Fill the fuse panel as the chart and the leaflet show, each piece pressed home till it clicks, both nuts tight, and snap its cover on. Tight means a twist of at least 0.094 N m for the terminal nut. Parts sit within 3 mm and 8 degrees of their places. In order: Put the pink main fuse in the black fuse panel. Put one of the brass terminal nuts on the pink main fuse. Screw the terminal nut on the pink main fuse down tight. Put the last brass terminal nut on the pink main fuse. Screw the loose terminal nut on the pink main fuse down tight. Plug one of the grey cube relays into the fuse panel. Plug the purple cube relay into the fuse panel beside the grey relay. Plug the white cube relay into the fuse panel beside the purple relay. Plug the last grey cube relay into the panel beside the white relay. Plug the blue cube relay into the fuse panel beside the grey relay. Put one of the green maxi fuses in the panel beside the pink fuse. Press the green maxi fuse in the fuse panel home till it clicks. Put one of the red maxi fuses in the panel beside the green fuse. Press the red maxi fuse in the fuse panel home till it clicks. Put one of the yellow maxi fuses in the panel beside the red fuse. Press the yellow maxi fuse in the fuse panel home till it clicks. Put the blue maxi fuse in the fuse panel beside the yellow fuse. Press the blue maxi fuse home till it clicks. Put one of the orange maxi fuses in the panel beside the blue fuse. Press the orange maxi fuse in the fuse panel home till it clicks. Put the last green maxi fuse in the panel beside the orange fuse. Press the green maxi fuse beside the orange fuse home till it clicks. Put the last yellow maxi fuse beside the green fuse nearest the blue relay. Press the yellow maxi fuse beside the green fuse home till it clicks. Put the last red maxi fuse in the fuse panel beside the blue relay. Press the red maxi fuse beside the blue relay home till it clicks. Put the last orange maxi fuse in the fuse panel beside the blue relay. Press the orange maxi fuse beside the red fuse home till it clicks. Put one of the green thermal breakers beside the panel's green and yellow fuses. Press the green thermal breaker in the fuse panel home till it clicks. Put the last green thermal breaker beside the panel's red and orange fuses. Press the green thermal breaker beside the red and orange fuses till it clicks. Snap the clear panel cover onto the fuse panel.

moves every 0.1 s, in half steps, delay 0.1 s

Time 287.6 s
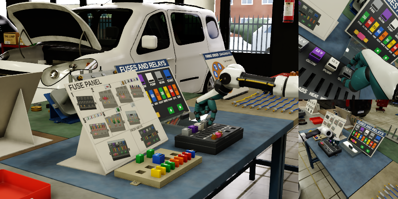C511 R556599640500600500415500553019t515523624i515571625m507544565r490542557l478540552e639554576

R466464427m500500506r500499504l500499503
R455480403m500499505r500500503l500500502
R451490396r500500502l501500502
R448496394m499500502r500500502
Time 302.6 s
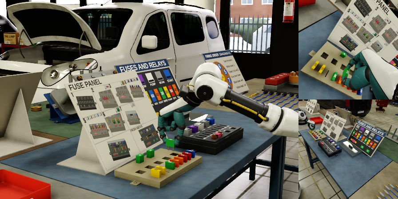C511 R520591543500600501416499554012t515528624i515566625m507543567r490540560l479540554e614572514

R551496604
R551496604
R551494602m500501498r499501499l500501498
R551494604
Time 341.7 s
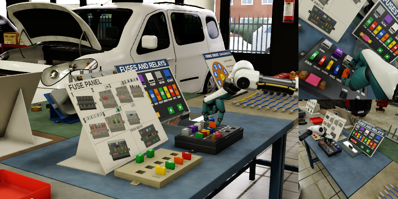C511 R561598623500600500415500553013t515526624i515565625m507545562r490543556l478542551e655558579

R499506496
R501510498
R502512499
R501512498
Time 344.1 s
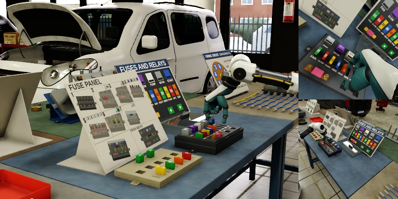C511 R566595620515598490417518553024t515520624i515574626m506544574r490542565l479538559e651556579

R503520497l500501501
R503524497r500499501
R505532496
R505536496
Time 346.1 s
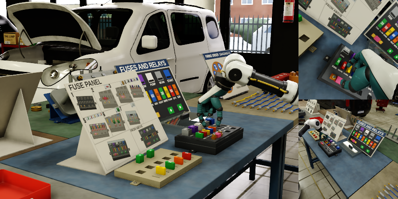C511 R554593599512599492416514553024t515520624i515574625m506544574r490540566l478539560e640568564

R445498397505500509500
R445498397505500509500
R445496397504500507500
R445498397506500507500
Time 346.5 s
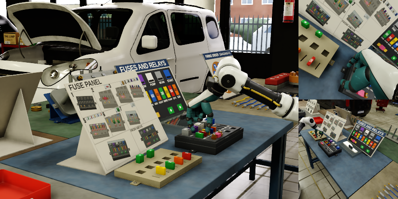C511 R542594578506600496416507554024t515520624i515574625m506544574r490540566l478539560e629576545

R445498397507500508500
R445496397
R445496397504500505500
R445500399
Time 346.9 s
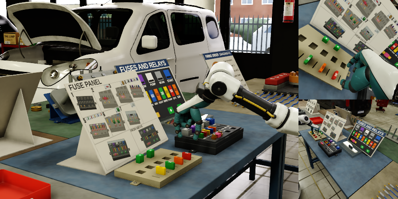C511 R532594560502600499416502554024t515520624i515574625m506544574r490540566l478539560e622577529

R447510403
R456528421
R471548444
R487554470
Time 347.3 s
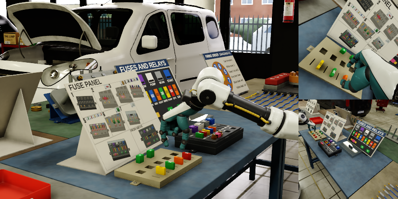C511 R520598540501600500416501554024t515520624i515574625m506544574r490540566l478539560e615573511

R497546490
R503528497
hold
R501496498
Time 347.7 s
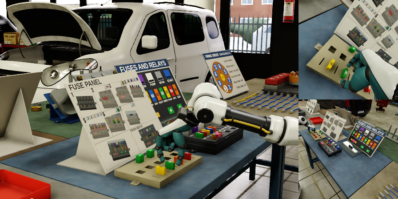C511 R519606538501600500416501554024t515520624i515574625m506544574r490540566l478539560e616574510

hold
hold
R502502499t500505500i500495500
R502508499501500502500
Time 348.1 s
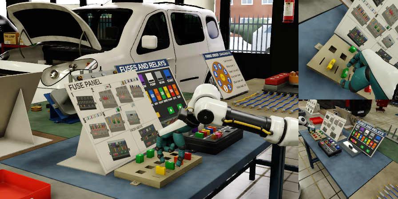C511 R519607538501600500416500554023t515521624i515573625m506544574r490540566l478539560e616574510

Rt500505500i500495500
Rt500504500i500495500
Rt500504500i500495500
Rt500504500i500495500
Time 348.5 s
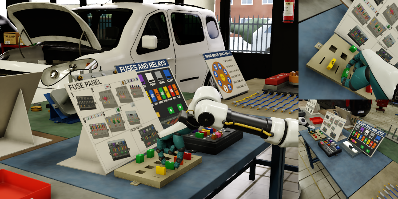C511 R519608538500600500416500554015t515526625i515567626m506544574r490540566l478539560e617575510

Rt500504499i500496499
R501494498t501510497i501489497m500500497r500500497l501500498
R501476498t502516495i503484494
R502452499t502517495i503483495m500500497r500500497l501500497
R505428503t501517495m500500497r500500497
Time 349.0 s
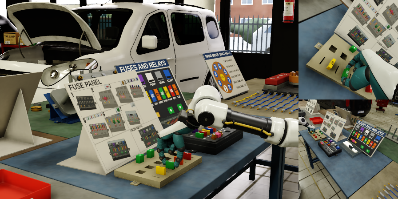C511 R519605538500600500416500554013t515527624i516566625m506544572r490540564l479539558e616574510

R510418514m500500497r500500497l501500497
R526432545i502483495m500500497r500500497
R540456574m500500497r500500497l500500498
R548480592m500500497l500500498
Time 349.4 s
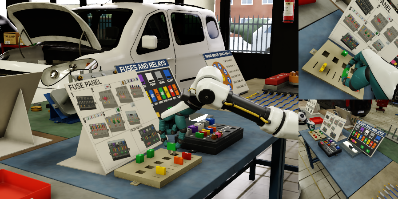C511 R521593542499600500416499554012t515528624i516566625m506544568r490540561l479539555e615573513

R551490596t502516496m500500497r500501497l500500498
R551496597
R551496596m500501497l500501499
R551496596
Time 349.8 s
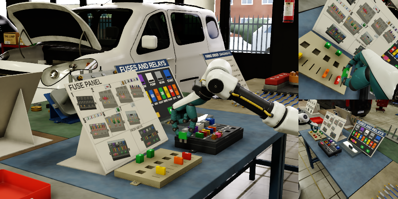C511 R531591562500600500416500554013t515527624i516566625m506544565r490541557l479539553e621576529

R550496594t502517495r499501499l500501499
R550496594
R552496593
R553494595r500502499l500501499
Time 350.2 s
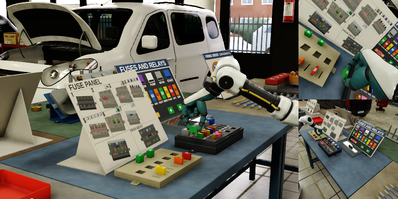C511 R542591584500600500416500554013t515527624i516566625m506545563r490542556l478541551e635574554

R551496596
R551496596
R550496594
R551496596500500500500
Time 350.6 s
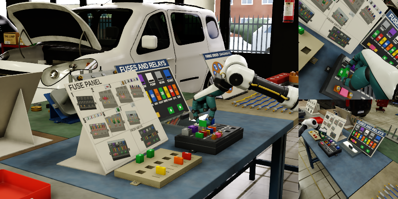C511 R552591604500600500416500554013t515527624i516566625m506545563r490543556l478542551e649564572

R550498594
R549504590
R541512577
R527526550
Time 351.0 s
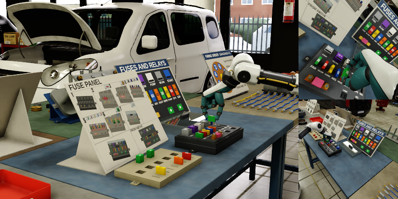C511 R561591621500600500416500554013t515527624i516566625m506545563r490543556l478542551e657555581

R516536525
R506528505
hold
hold
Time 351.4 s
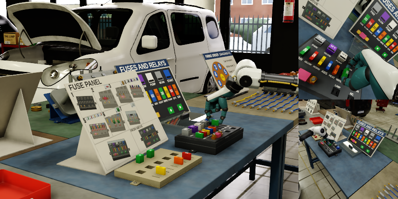C511 R565598628500600500416500554013t515527624i516566625m506545563r490543556l478542551e659554582

hold
R499496498502502501500
R499498498502504501500
R499502498502504501500
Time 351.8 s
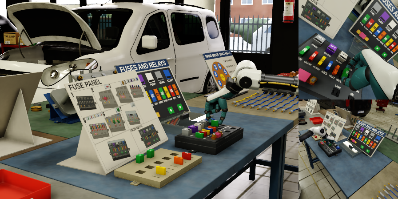C511 R564598629499600501416499555013t515527624i516566625m506545563r490543556l478542551e659555582

R501506498
R501512498t503517496
R501514496
R501512496
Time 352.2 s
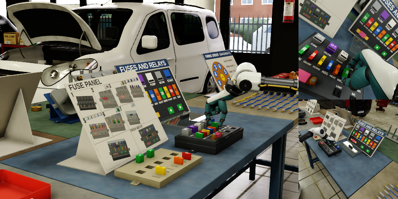C511 R564600629499600502417498555013t515527624i516566625m506545563r490543556l478542551e659556581

R501512498
R502514499
R502514499
R501512498
